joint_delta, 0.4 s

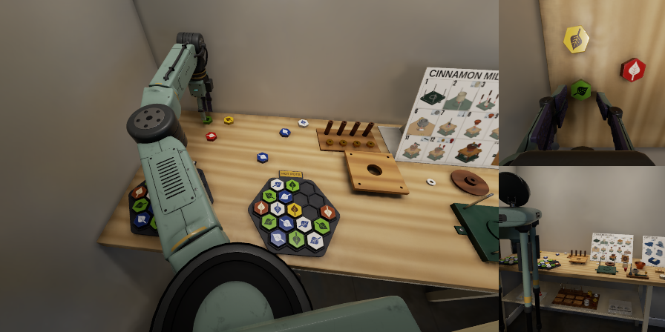R joints -25 93 84 42 -88 -96 90, 919 50 52, 0 0 -100, -96 29 0, 50. Torso joints 618. Base. Head -10 52. Camera 230 -13 541, 61 -11 -79, -17 -98 0

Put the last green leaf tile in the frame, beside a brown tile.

R500483502502509513499500
